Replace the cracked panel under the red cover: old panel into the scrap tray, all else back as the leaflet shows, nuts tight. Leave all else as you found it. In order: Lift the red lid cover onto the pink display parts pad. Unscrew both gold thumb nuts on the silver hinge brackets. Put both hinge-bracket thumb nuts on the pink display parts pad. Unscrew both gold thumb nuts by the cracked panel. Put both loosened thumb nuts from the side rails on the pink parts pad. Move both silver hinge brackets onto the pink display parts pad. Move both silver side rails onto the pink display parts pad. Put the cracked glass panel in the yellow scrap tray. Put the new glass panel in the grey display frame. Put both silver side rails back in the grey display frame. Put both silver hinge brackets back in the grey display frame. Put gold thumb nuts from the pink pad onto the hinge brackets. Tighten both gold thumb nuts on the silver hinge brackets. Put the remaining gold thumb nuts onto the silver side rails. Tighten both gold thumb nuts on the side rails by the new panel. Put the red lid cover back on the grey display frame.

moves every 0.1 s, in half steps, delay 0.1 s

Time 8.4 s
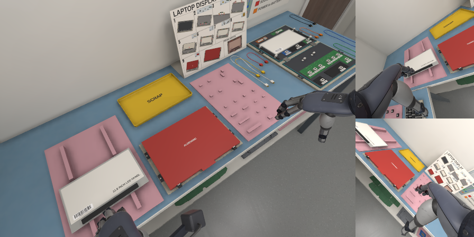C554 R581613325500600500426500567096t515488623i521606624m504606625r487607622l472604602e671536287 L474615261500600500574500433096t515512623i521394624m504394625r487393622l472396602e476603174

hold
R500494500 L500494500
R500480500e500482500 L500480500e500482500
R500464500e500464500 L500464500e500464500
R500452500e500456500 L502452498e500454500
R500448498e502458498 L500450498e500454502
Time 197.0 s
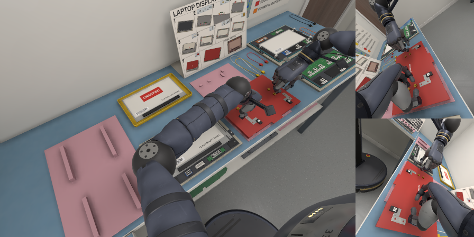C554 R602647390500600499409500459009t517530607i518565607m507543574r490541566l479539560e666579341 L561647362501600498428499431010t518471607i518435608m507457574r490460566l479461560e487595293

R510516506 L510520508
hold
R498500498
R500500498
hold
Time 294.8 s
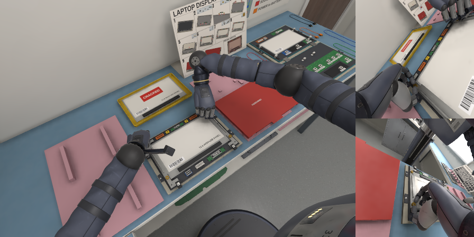C554 R524658369501600494515494401001t517534606i519556607m507544574r490540566l479539559e581601358 L466658332499600506507506400000t517465605i519443607m506456573r490460565l478461559e438603230

R502500502500568500500t501509495i501493496m500500497r500500497 L502500500500566500500t501490495m500500497r500500497e485432519
R502500502498564500500t502511495i502491496m500500497r500500497l501501497 L500500500500564500500t501489495i502511495m500500497r500500497l500500498e493452524
R502500502498562502500m500500497r500500497e568528501 L500500502500560500500i502511494m500500497l500500498
R502500500500562502500t502512494i502490495m500500497r500500497l500500498 L500500502500560500500m500500497r500500497l500499498
R504502500500568500500i501490494m500500497r500500497l500500498 L500502500500570500500
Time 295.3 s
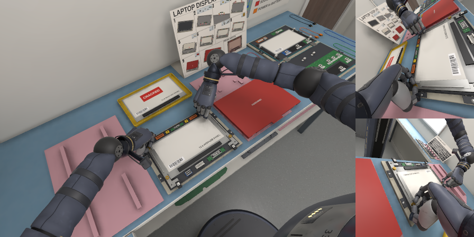C554 R524657370498600494461493408000t517535606i520556608m507544569r490540561l479540555e599606360 L466658332502600505456505410000t518465606i518443608m507456569r490460561l479461555e436591234

R504502500500578500500 L502500500502580500500t501489494m500500497r500499497l500499498
R504502500500586500500t503513493m500500497r500501498l500501498 L502500500502586500500
R504502500500590500500 L502500500500592500500m500500497l500499498e532508587
R504502500500592500500m500500497r499501498l500501498 L502500500498594500500m500499498r499499498l500499498
R504502498500592500500e557522475 L502500500498592500500
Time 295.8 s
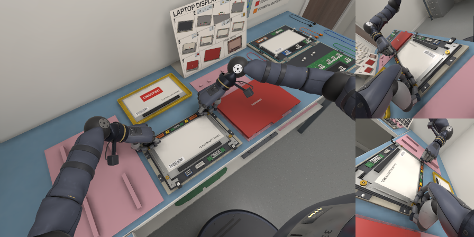C554 R524657371495600497409494459000t516535606i519556608m507544565r491541558l479540552e621609358 L467658332506600503407506465000t518464606i518443608m507456565r490459558l479459552e441596249

R502502496500590500500e534558460 L502500500500590500500
R502502496502590502500m500501499r500502499l500501499e510584448 L502500498500592500500m500499499r500498499
R502502496502592500500e490582448 L502500498500592502500
R502502496500568500500 L502500498498566502500
R500502498500530500500 L500500498498530502500
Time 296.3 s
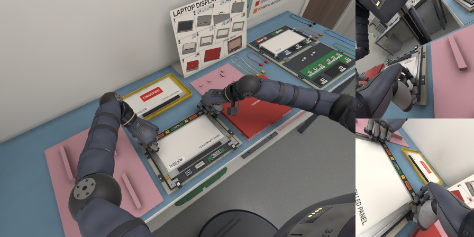C554 R525657371494600502409494542000t516535606i519556608m507545563r490542556l478542551e628623348 L467658332506600498413506548001t518464606i518443608m507455563r490457556l478458551e457594274

hold
hold
R498502496502502500500t502508496i501493496 Lt500493496i501507496
R500502496502496500500t500502499i500498499 L498500500500496500500t500498499i500502499
R500502496500460498500t500499500i500501500 L498500500500464500500t500501500i500499500
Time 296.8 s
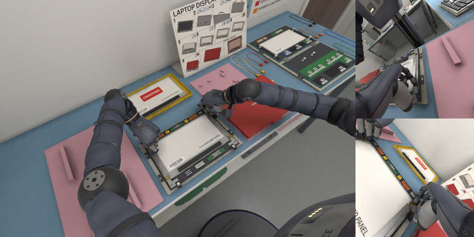C554 R525657371494600503416493554001t516535606i519556608m507545562r490543556l478542551e627626346 L467658332505600496419506559001t518464606i518443608m507455563r490457556l478458551e461594278

R498502496500424498500t500497500i500502500 L496500500500426500500t500503500i500498500
R496500498500408498500t500496501i500503500e502450534 L496498498500408500500t500504500i500497500e428510409
R498498500500406500500e484440543 L496498498500406500500t500503500
R498496504500406502500t500499500i499503500m500499502r500499501l500499501 L498498500502406498500t501500500
R498498504500406502500t501501500m500499505r500499502 L500498500502404498500t500499500e449500396
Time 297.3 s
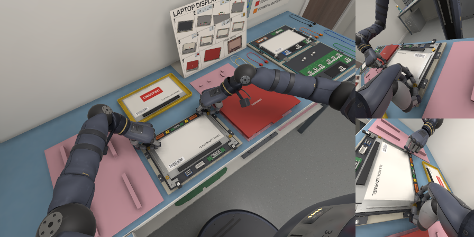C554 R525657370495600499401495486006t516532607i518560608m507545562r490543556l478542551e627615353 L466658332505600500400505492006t518468606i518440608m507455563r490457556l478458551e447596260

R496498500500406502500t501501500i500501500m500499506r500498506l501498505 L498498498502406500500i500499500m500501503r500502502l500501502
R498498498500412500500m500500506r500500505l501499504 L498500496502412500500m500502507r500501504l500501503e466478419
R498498498500416500500t501500500m500500506r500499503l500500504 L498502496502416500500m500502507r500503505l501503504
R500500500500426500500m499500505r500500502l500499504 L500500498502426498500m500501507r500501506l501501505e482464457
R500500500500436500500r500500502l500499504 L502500498502438498500m500500505
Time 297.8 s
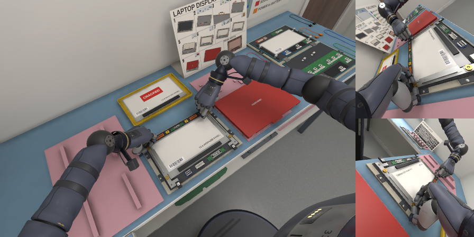C554 R524657370496600495444493417005t517533607i518561608m507544571r490541561l478540556e607612358 L466658332503600504439505421004t518467606i518439608m507457569r490459560l478461554e437592238

R500502498500444498500r500500503l501499503 L502500498500444500500r500500504l500500503
R500502498502444498500m500500501 L504502498500444500500e497504484
R500500500502440500500r500500502 L502502498500440500500m500500501r500500502l500500502e503544478
R498500498500436500500r500500502 L500502498500434500500e511570481
R498502498500436498500r500499501e434468491 L498500500502434500500r500500501e518576489
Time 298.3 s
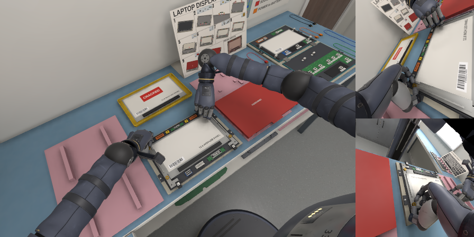C554 R524657370499600494491494401005t517532607i518561608m506544574r490541565l479539559e589607358 L466658331501600505484505401004t518467606i518439608m507457573r490460565l478461558e435591232

R500502498502456498500r500499501 L496500500502454500500
R502500500502482500500 L498500500500480502500
R502500500500496500500
hold
hold
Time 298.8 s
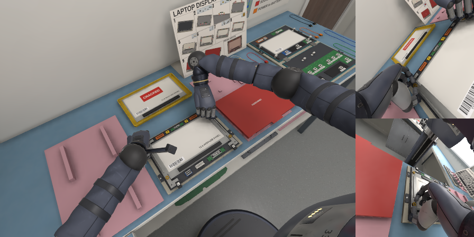C554 R524658370501600494524494403005t517532607i518561608m506544574r490540566l479539559e580603357 L466658331499600506517506402004t518467606i518439608m507457574r490460566l478461559e438601231

R498500500500502500500t500502500i500497500 L498500500500502500500t500498501i500503500
R500500500500504500500t500505500i500495500e504492504 L500500502500504500500t499496501i500505500
R502500498500506500500i500495500e508488508 L500500502500504500500i500505500
R502500500500510500500t500499500i501495500e512494505 L500500502500510500500t500501500i501505500
R500500500500530500500t501500499i501498499e530508507 L500502500500532500500t501500498i501502498
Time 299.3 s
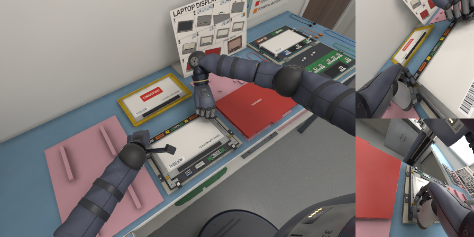C554 R524658370501600494520494402001t517535607i518557609m506544574r490540566l479539559e580601358 L466658332499600506514506401001t517465607i518442609m507457574r490460566l478461559e438601231

R500502500500554500500t501505496i501495496m500500498r500501498l500501499 L500502500498554500500t501494496i501506496m500500498r500500498l501500498
R500502502500564500500t501511494i501492494m500500497r500500497l501500497 L502502500498564500500t501489494i501509493m500500497r500500497
R502500502500564502500t502512493i502491494m500500497e573514511 L502500500500564498500i502510494m500500497l501500497
R502500502500564502500t502512494i502490495m500500497r500500497l501500497 L502500500502562498500t501489495i502511494m500500497r500500497
R502500500500564500500m500500497r500500497 L502500502502562500500m500500497r500500497l500500498
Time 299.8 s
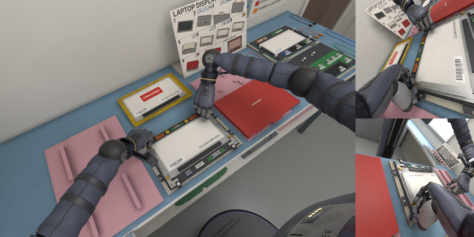C554 R524658370498600495470494405000t517535606i520556607m506544571r490540563l479539557e594605360 L466658332502600505464506407000t517464606i519443608m507457571r490460563l479460557e436595232

R502500500498568500500m500500497l500500498 L502500500500568500500m500500497l500500498e510510536
R502500500498576502500m500500497r500500497l500500498 L502500502500578500500m500500497r500500497l500500498
R502500500500582502500 L502500502500584500500
R504502500500588500500m500500497r500500497l500501498 L504500500502588500500m500500497r500499497l500499498
R504502500500592500500 L504500500500592500500e538502590
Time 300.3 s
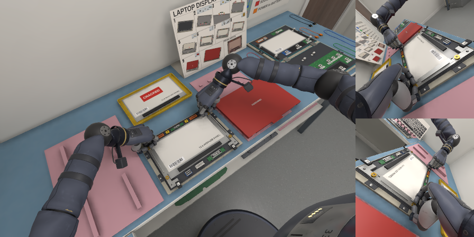C554 R524658371495600497415494447000t517535606i519556608m506544567r491540559l479539554e615608359 L466658332505600503412506452000t517464606i518443608m507457567r490460559l479460554e440598243

R504502498500592500500m500500497r499501498l500501498e563522477 L504500500500592500500
R502502496500590502500e540556462 L504500498500590500500m500499498r500499498l500499498
R502502496500590502500e516582449 L502500498500592502500
R502502496502592500500m500501499r500501499l500501499e494584446 L502500498500594502500
R502500496502578500500 L502500498498576502500m500499499r499498499
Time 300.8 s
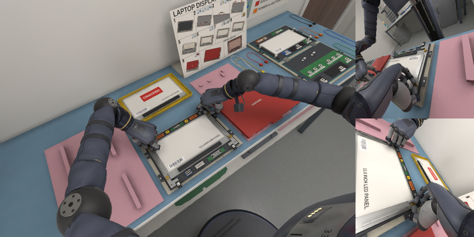C554 R525658371494600501402494521000t516535606i519556608m506544563r490541557l479541552e629618351 L467658332507600499404507528000t517464606i518443608m507456564r490459556l478459551e453597268

R500500496502542502500 L500500498498538502500
Rt503512493r500502499
L500500498500502502500
hold
hold
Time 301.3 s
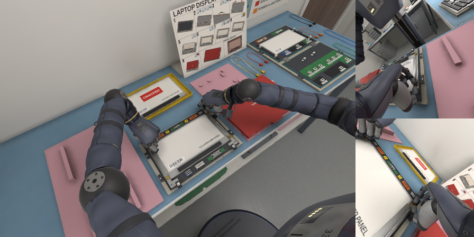C554 R525658371494600504416493554001t516535607i519556608m506545563r490543556l478542551e627626346 L468658332505600496419507559000t517465606i519443608m507455563r490457556l478459551e461595278

R500500496500500498500t502507496i501494497 L498500498500502500500t501494497i501506497
R500502496500496498500t500501500i500499500 L498500498500496500500t500499500i500501500
R498502496500462498500t500498500i500501500 L498500500500462502500t500502500i500499500
R498500496500424498500t500497500i500503500 L496500500500424500500t500503501i500497500e439506431
R498500496500408500500t500496501e502452534 L494498500502408500500t500503500i500497500
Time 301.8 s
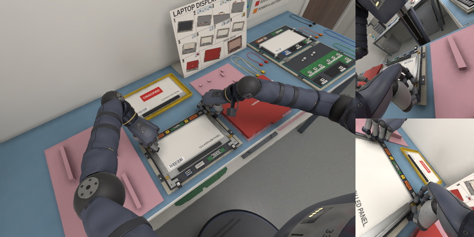C554 R525658371494600503410494544002t516534607i518557608m506545563r490543556l478542551e628624347 L468658332505600496413506550001t517465607i518443608m507455563r490457556l478459551e459595275

R498498500500406500500t500498500e486442541 L496496498502406500500
R498496504500406502500t501500500i499502500m500499502r500499502l500499501 L498496500502406498500t500500499i500499500
R498496504498406502500m500499506r500498504l500499504 L498498500502406498500
R496498498498406502500i500502500m500499508r500497505l500499503 L498498500502406498500i499498500m500501505r500501502l501502502
R496498498500410500500i500501500m500499507r500499506l501499505 L498498498502408500500m500501506r500502506l501502505e468486417
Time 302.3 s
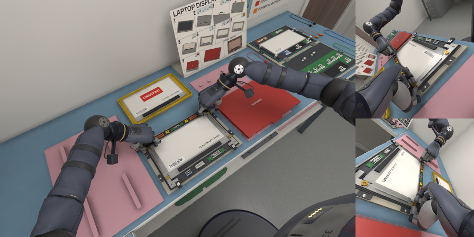C554 R524657371495600497412494452005t517532607i518561608m506544566r490541559l478540553e621614356 L466658332505600502409505458005t517467606i518440608m507455563r490457556l478459551e442597250

R498498498500414500500m500500505l500500503 L498498498502412500500i500499499m500500506r500502504l500501504e473466435
R500498500500424500500r500500504l500500503 L500498498502424500500m499500506r500503504l500501503
R500502500500434500500m500500502l500500502 L502500498502436500500m499501505r500501505l500500502
R498502498500440498500m500500502r500500502 L502502498502440500500m500500502
R500502498502440498500 L502502498502440498500m500500502l501500502e499514480
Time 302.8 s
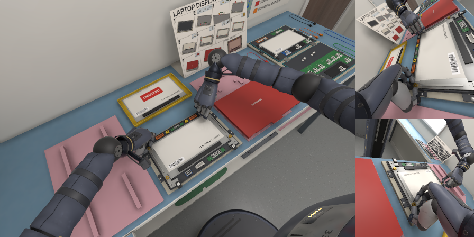C554 R524657370497600494461493408005t517532607i518561608m506543573r490540565l478540557e599610358 L466658332502600505455505411005t517467606i518438607m506456572r490461562l478461556e436590234

R500500498502436500500r500500501l501500501 L502500498500436498500r500500502e509556480
R500500498500432500500 L500502498500432500500r500500501l500500502e517576485
R498500498500440498500e440468493 L498500500502438502500m500500501l500500502e522572495
R500502500502466498500l500499501 L498500502502464502500
L498500502500488500500
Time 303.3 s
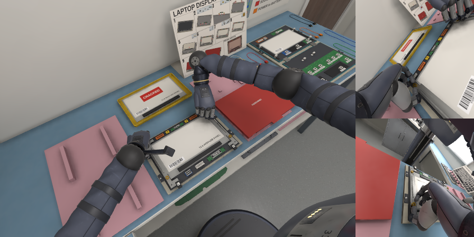C554 R524658370501600494522494403005t517532607i518561608m506543574r490540566l479540559e581604357 L466658331499600507515507401005t517467606i518438607m506456574r490460566l478461559e438603230

hold
R500500500500500500500
hold
hold
R500500500500502500500t500505500i500495500 Lt500496500i500505500
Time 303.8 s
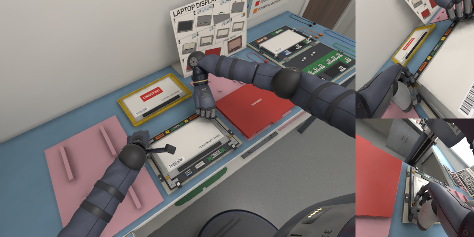C554 R524658370502600494524494403005t517532607i518561608m506543574r490540566l479539560e580603357 L466658332499600506517506402005t517467606i518438607m506456574r490460566l478461559e439604230

R500500500500504500500e506494502 L502500500500504500500
R500500498500506500500i501495500e508490506
R500500498500510500500t501498499i500499499e512494505 L500500502500510500500t500502500i500502500
R500500500500532500500t501503497i501496497m500501499r500500499l500500499e536506506 L500500502498534500500t501498498i501503498m500500499r500500499l501500499
R502500502500558500500t502508495i502492495m500500497r500500497l501500497 L502502500498560500500t501493496i501507496m500500497r500500497l501500497e488462501
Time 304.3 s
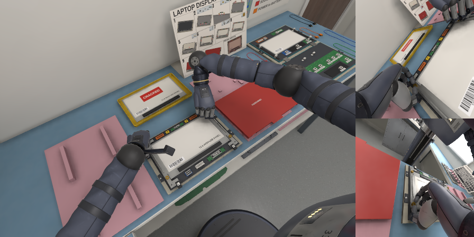C554 R524658369501600494519494402001t517534607i519557608m506543574r490540566l479539560e581601358 L466658332500600506513506401001t517465606i518442608m506456574r490460566l478461559e438604230

R502500502500570500500t501511494i502490494 L502500500500570500500t502489495i502510494e486450509
R502500502500570502500t501509496i501492496m500500497r500500497 L500498502502568500500m500500497r500500497e489448519
R502500500498566502500t502511495i501490495m500500497r500500497l501500497 L500498502502564500500i502511494m500500497r500500497l501500498
R502500500498564502500m500500497 L500498502500562500500t501490495m500500497l501499498
R502502500500572500500t503512494m500500497r500500497 L502500502500570500500m500500497r500500497l500500498
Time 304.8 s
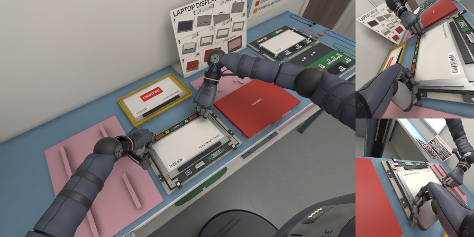C554 R524658370497600494456494411000t516535606i519556607m506543570r490540562l479539556e599606360 L466658332503600505450506414000t518464606i518443607m506456569r490460562l479461556e436593233

R502502500500580500500m500500497r500500497l500500498 L502500502500582500500t501489494m500500497r500500497l500500498
R504502500500586500500 L502500500500588498500
R504502500500592500500m500500497r500501497l500501498 L504500500500592498500m500500497r500499498l500499498e534508585
R504502498500594502500e575506483 L504500500500594500500
R504502496500592502500e557532471 L504500500500592500500
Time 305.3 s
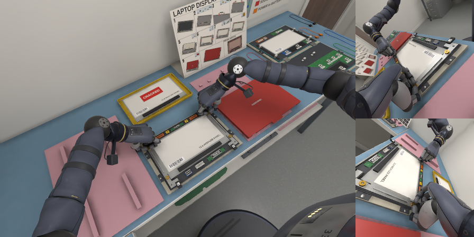C554 R524658371495600498408495461000t516535606i519556607m507543566r491540558l479539553e621609358 L467658332506600502406506466000t518464606i518443608m506456566r490460559l479460553e442598249

R502502496500590502500m500501498r499501499l500501499e532562458 L504500498500592500500m500499498r500499499l500499499
R502502494500590502500e506586446 L502500498498592502500
R502502496500590500500 L502500496498592502500
R500502496500564500500i502490494m500501499r500502499l500501499e485548471 L502498496498562502500r499499499l500499499
R500502496502528500500 L500498498498526502500
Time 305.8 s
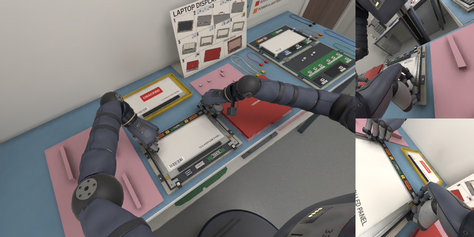C554 R525658371495600502413494548000t516535606i519556607m507544563r490541557l479541551e628623348 L467658332506600497416506554000t518464606i518443608m506455563r490459557l478459552e458596274

hold
R498502496500500500500 Lr500498499
hold
hold
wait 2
L500498496
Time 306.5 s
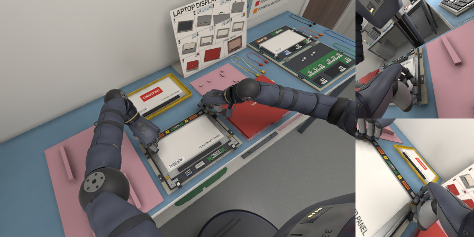C554 R525658371494600503416494554001t516535606i519556607m507545562r490543556l478542551e627626346 L467658332505600496419506559000t518464606i518443608m506455563r490457556l478458551e461595277

hold
hold
R498502496500502500500t502507496i501494497 L498498498500502500500t500493497i501507497
R500502496500496500500t500501499i500499499 L498498498500496500500t500499499i500501499
R498502496500462498500t500499500i500501500 L496498498500462500500t500501500i500499500
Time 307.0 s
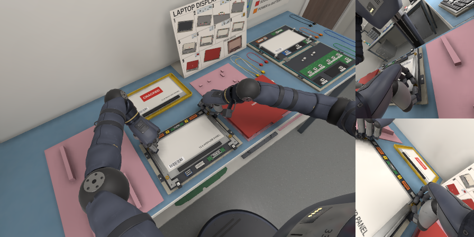C554 R525658371494600503416493554001t516535606i519556607m507545562r490543556l478542551e627626346 L467658332505600496420506559000t517464606i518443608m506455563r490457556l478458551e461595277

R498502496502424498500t500497500i500502500 L496498498500426500500t501503500i500497499e441508433
R496500496500408500500t500496501i499503500e504450534 L496498498500410498500t501503501i500497500
R498498500500408500500i500502500e486440541 L496498500502406498500t500502500
R498494504500408502500t500499500 L498498500502406500500i500498500m500501504r500501502l500501501
R498496504500406502500t501501500i500502500m500499503r500498502l500499502 L498498500502404500500m500501506r500500504l501502505
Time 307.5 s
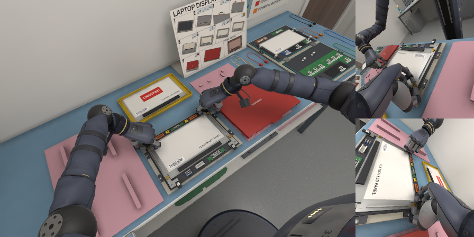C554 R524658371495600500401495485006t516531607i518559607m507545562r490543556l478542551e627615353 L466658332505600500400505492005t518467606i518440608m506455563r490457556l478458551e447597260

R498498498498406502500m500498507r500499504l500499503 L498498498502404498500m500501507r500502505e459498402
R498498498500410500500m500499508r500497504l501498506 L498498498502410498500m500500506r500500504l500501503
R498498498500414500500t501501500m500499507r500499506l500500504 L498500498502414500500m500500505r500503504l500500502e473468435
R498500498500424500500m500500505r500499503l500499502 L500500498502424500500r500502503
R500502500500434498500r500500502l500500502 L502500498502434500500m500500502r500502503l500500502
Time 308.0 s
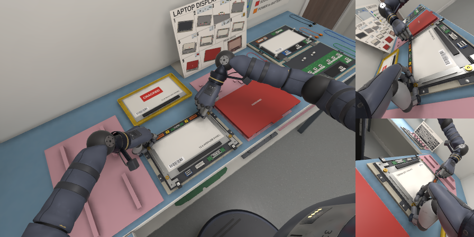C554 R524657370496600495439493421005t517532607i518561607m507543570r490540561l479540556e607612358 L466658332503600504434505425004t518467606i518439607m506456572r490458562l478460556e437594237

R500500500502440498500m500500502r500500502e430474503 L502502498500440500500r500500502
R500500498502440500500 L502502498500440498500m500500501r500500502l500500502e499512480
R500502498500436500500r500500502l500500502 L502502498502436498500e509554478
R500504498500432498500r500500502 L500502498502432500500r500500501l501500501e517576483
R498500498502440498500 L496500500502438502500e522574495
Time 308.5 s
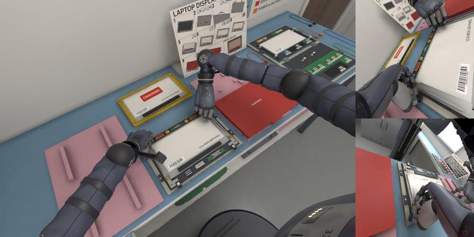C554 R524658370500600493502493400004t517533607i518561607m507543574r490540565l478540558e588606358 L466658331501600506494506400004t518467606i518439607m506457574r490460566l478460558e436595230

R500500500502466500500e470482497 L498500502500462502500l501501501
hold
Rl501499501
hold
hold
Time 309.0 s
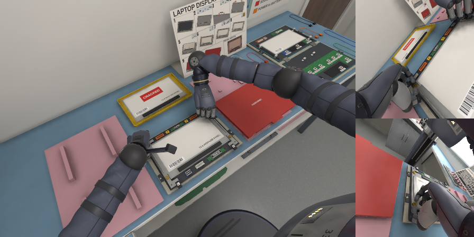C554 R524658370501600494523494403004t517533607i518561607m507543574r490540566l479539560e580603357 L466658332499600506517506402004t518467606i518439607m506457574r490460566l479461559e439604230

hold
hold
hold
Rt500505500i500496501 L500500500500502500500t500495500i500504500
R500500498500504500500 L500500502500504500500
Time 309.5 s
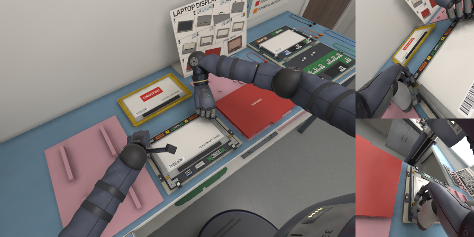C554 R524658370501600494523494403004t517533607i518561607m507543574r490540566l479539560e580603357 L466658331499600506517506402004t517467606i518439607m506457574r490460566l479461559e439604230

Ri500495500e504492506 L500500502500504500500i500504500
R500500498500508500500t500498499i501494499 L500500502500510500500t500502500i500505500
R500500500500532500500 L502502502500534500500e492478496
R500502502500558500500t501503497i501497498r500500499l500500499 L502502500500558498500t500499499i500502499e482442505
R500500504500568500500t501509496i501494496m500500497r500500497l500500497 L502502500500568498500t501493496i501505496m500500497r500499498l500500498e481424513
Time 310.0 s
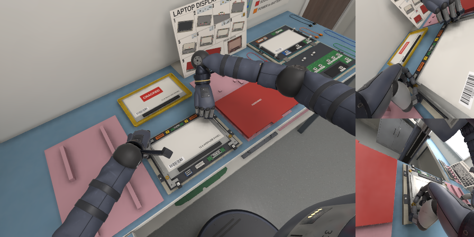C554 R524658369501600494505494400001t517533607i519555608m507543574r490540566l479539560e583602358 L466658332500600506498506400001t517467606i518444608m507457574r490460566l479461559e438602230

R502500504498568500500t502513494i502491494l501500497 L500502500500564500500t501489495i502509494r500500497
R502500502498564502500m500500497r500500497 L498500500500562500500t501490495i502510494m500500497l501500497e499478520
R502500500500562500500i502489493m500500497r500500497l501501497 L498500500500562500500t501489495i502511494m500500497r500500497
R502502500500568500500t502512494m500500497 L500500502500568500500m500500497r500500497l501499497
R502502500500578500500m500500497r500500497 L500500502500578498500m500500497
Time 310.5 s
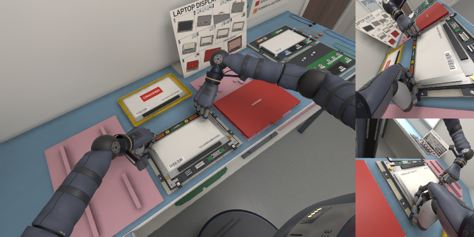C554 R524658370497600495446494416000t517535606i520556608m507543570r490540562l479539556e602607360 L466658332503600505441505419000t518465606i518443608m507456570r490460562l479461556e436592235

R504502500500586500500m500500497r500500497l500500498 L500500500500586498500m500500497r500500497l500500498
R504502500500590502500 L502500500500590500500t500489494m500500497l500500498
R504502498500592502500m500500497r499501497l500500498 L502500500500594500500e540500594
R504502498500592500500e559518477 L502500500500594500500m500500497r500499498l500499498
R502502496500590500500e536554462 L502500500498590500500
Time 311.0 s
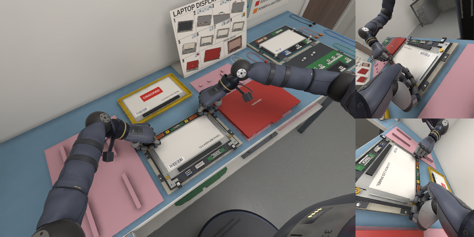C554 R524658371495600499404494474000t517535606i520556608m507543566r490540558l479540553e624609357 L467658332506600502402506480000t518465606i518443608m507456566r490460559l479460553e444597254

R502502494500590502500m500501498r500501499l500501499e512584447 L502500498498592500500
R502502496500592502500e492584446 L502500498498594500500m500499499r499499498l500499499
R500500496500572502500 L500500498498570500500
R498500496502534500500i501488493m500501499r500502499l500501499
R498500496 L500500498500508502500r500498499
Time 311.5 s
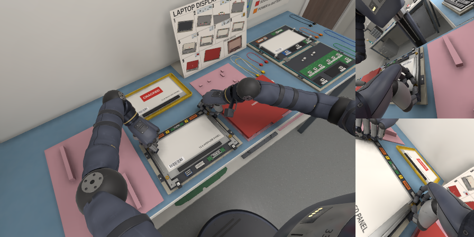C554 R525658371494600503414493551000t517535606i520556608m507544563r490541557l478541552e627625346 L467658332506600497418507556000t518465606i519443608m507456563r490459557l478459551e460594277

hold
hold
Rt503512494
R498502496500502500500t502506498i498493496 L498500500500502500500t500495497i501505497
R498502494500496500500t500499500i499500500 L498500500500496500500t500501500i500500501
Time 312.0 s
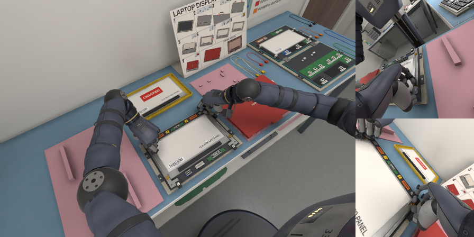C554 R525658372494600504416493554000t517535607i524555608m507545562r490543556l478542551e627626346 L467658332505600497420506559000t518465606i519443608m507455563r490457556l478458551e460594277

R498502494500460498500t500498500i500502500 L498500500500462500500t500502500i500498500
R498502496500424498500t500497500i501503500 L496498500500426500500t500503500i500497500
R498500500500408500500t500496500i501503500e504448536 L496498500500410500500t500503500e432510411
R498496502500406500500t500499500i500504500m500500501r500499501l500500501e486438543 L496498500500406498500t500501500
R498496504500406502500i498503500m500499505r500498504l500499504 L498498498500406498500
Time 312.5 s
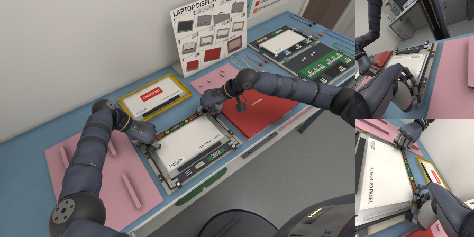C554 R525658370495600501401495511004t517532607i524558608m507545562r490543556l478542551e628619351 L467658332505600499402505518004t518467606i519440608m507455563r490457556l478458551e451596266

R498496502500406502500i496502500m500498507l500499503 L498498498502404498500
R496498498498406500500i497501500m500499508r500499507l501498505 L498498498502406500500i499498500m500501504r500500503l500501503e457492402
R496498498498412500500i497501500m500500506r500499505l500500503 L498500496502412500500m500502507r500502506
R498498498500416500500m500500505r500499504l500500503 L500500498502416498500m500502508r500501504l501502506e473464437
R500500500500426500500i498500500r500500502l500500502 L500500498502424498500m500500506r500502505
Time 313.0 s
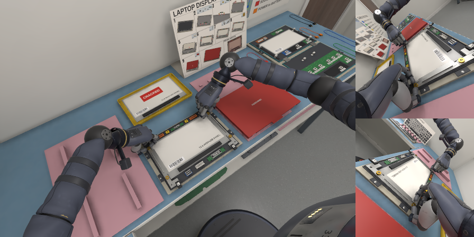C554 R524657370496600495433494426005t517532606i520561608m507544572r490540563l478540557e612613357 L466658332504600504428505431004t518467606i518438608m507457568r490458560l478459554e438595241

R500500500500438500500t501500500r500500502 L500500498502436500500m499499504r500501505l500500503
R500500498500444500500e436478503 L502502496500444500500m500500502r500502503l500500502
R500502498502444498500l501500501 L504502498500446498500m500500502r500500502l500500502e497502482
R498502500502440498500 L502502498500440498500r500500501e505546480
R498502498500436500500 L500502498500434500500e511570481
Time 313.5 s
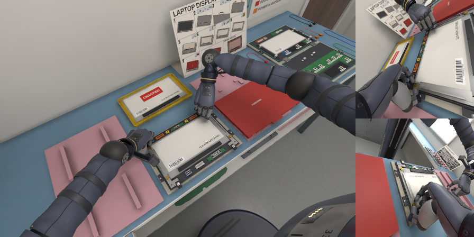C554 R524658370499600494485494401005t518532606i518561608m507543574r490540566l479540559e593608358 L466658332502600505478506403005t518467606i518438608m507457574r490460565l478461559e435588233

R500500498500434500500l500499501 L498500500500434502500r500500501e518576489
R502500500502456500500e458480496 L498500500502454502500
R500500500502482500500 L498500500502480502500
hold
L502500500498500500500
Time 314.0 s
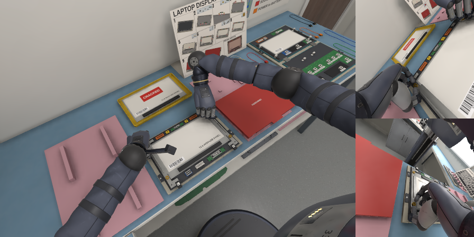C554 R524658370501600494524494403005t518532606i518561608m507543574r490540566l479539560e580603357 L466658331499600507517507402005t518467606i518438608m507457574r490460566l478461559e438602230

L500500500
hold
Rt500502500i500497500 Lt500498500i501503499
R500500500500502500500t500505500i501495500 L500500500500502500500t500496500i501505499
R500500500500504500500i501495500e504492504 Li501505500
